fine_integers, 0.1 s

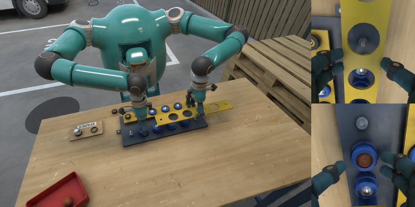R 464 -48 912, 0 -1 -100, -100 1 0, 50, tips 0 -34 145, 12 33 147, -12 33 147. L 462 190 936, -2 1 -100, 100 1 -2, 52, tips 0 34 145, 12 -35 146, -12 -35 146. Base. Camera 924 -73 1493, -70 14 -70, 24 97 -5
46393,-4756,91212,22073,-22246,37,4965,0,-3391,14516,1151,3281,14683,-1151,3288,14675,46188,18963,93642,-22041,-22155,93,5153,0,3365,14463,1152,-3500,14623,-1152,-3496,14634,0,0,0

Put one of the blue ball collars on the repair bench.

46398,-4766,89720,22074,-22268,46,4190,0,-2991,14516,1151,2781,14683,-1152,2838,14675,46186,18960,93736,-22043,-22158,87,3641,0,361,13462,1151,-948,13972,-1151,-994,14031,10,-2,0
